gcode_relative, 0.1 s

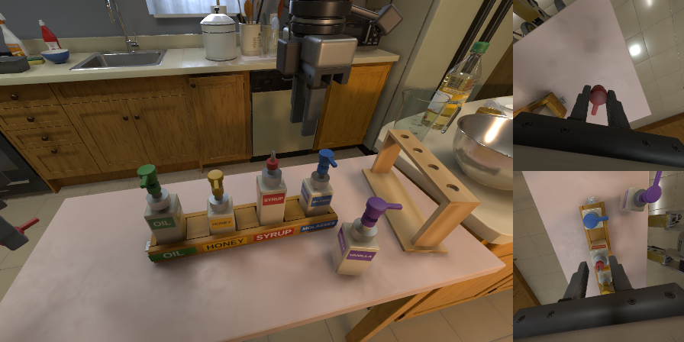R 414 -154 266, 0 0 -100, -100 -5 0, 34. L 378 306 146, 0 0 -100, 65 76 0, 26. Base. Camera 123 -17 424, 75 -16 -64, -21 -98 0

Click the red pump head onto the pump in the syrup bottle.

T1 G91 G1 X-2.6 Y-22.6 Z-2.3
T2 G91 G1 X1.3 Y-15.9 Z16.8 A-0.1 B0.2 C-4.9 S17.8
